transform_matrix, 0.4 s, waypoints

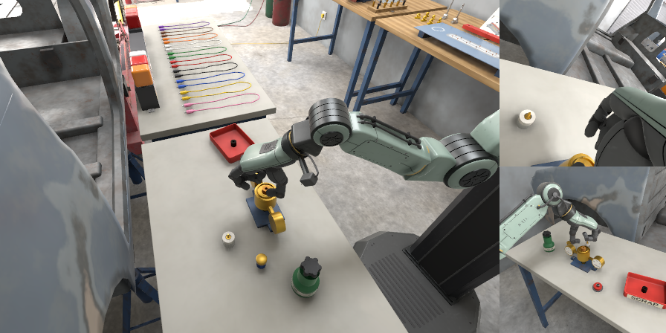R 688 -257 107, 0 0 -100, 74 -67 0, 25, tips 22 26 129, 22 87 131, 8 53 89, -13 49 80. Camera 879 115 642, -28 -63 -73, -91 41 0
matrix: 0.673 0.740 0.003 0.688 0.740 -0.673 -0.001 -0.257 0.001 0.003 -1.000 0.107; gripper: 0.025; thumb: 0.022 0.026 0.129; index: 0.022 0.087 0.131; middle: 0.008 0.053 0.089; ring: -0.013 0.049 0.080

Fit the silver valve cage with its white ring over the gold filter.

matrix: 0.522 0.853 0.024 0.760 0.853 -0.522 -0.017 -0.229 -0.002 0.029 -1.000 0.085; index: 0.022 0.088 0.130; middle: 0.007 0.053 0.089
